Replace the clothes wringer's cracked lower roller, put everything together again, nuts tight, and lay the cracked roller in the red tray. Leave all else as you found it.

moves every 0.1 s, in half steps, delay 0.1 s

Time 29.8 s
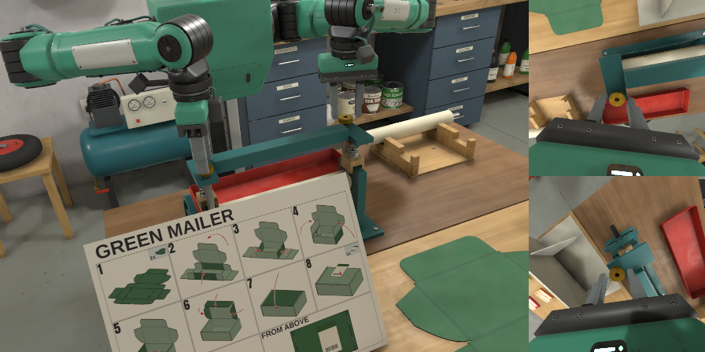C531 R464593421499600500520500598038e382548463 L535592465500600500402500520038e588556540

R499498504501618498500 L499498502500618500500
R501496503500618500500 L499498502498618499500e496504494
R499498502500618500500 L499498504498618499500
R499498502500618500500e506488502 L500498504500618500500
R499498504500620500500 L501498503500618500500
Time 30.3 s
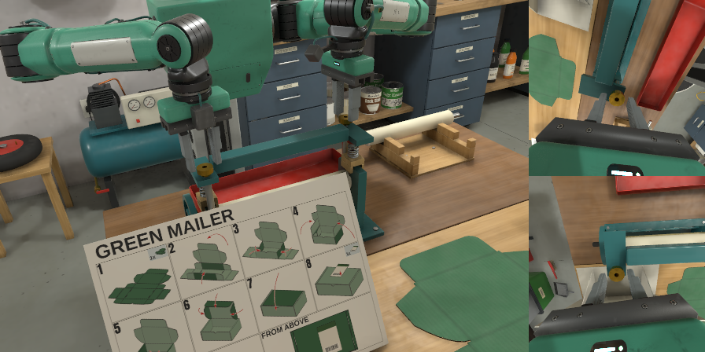C531 R464593421500600501596500529038e382545463 L535592465500600500472501596038e588558539

R499498502500620500500 L499498502500618500500e497502497
R501498503500618500500 L499498502500620500500
R499498502500618500500 L499498502500620500500e496482499
R499496502500618500500 L499500502500618500500e500480504
R499498504500618500500 L499496502498618499500
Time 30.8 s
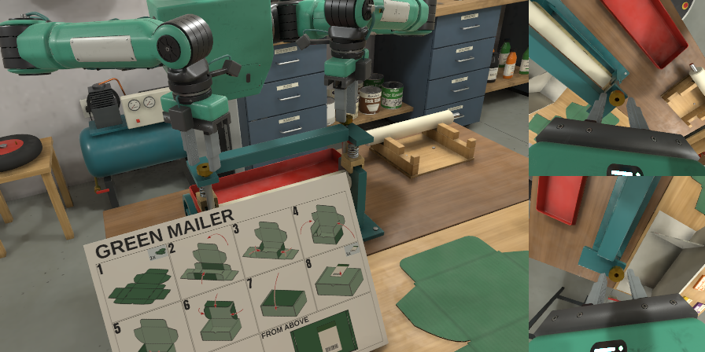C531 R464593421500600500570501429038e382542464 L535592465500600500572500570038e588555540

R499500504500614500500 L499500504498614499500
R499512502500594500500e506494500 L499512502500594500500e499512497
R499522502500568500500e507500498 L501522503500568500500
R499516502500536500500e505504498 L501516503500536500500
L499506502500512500500
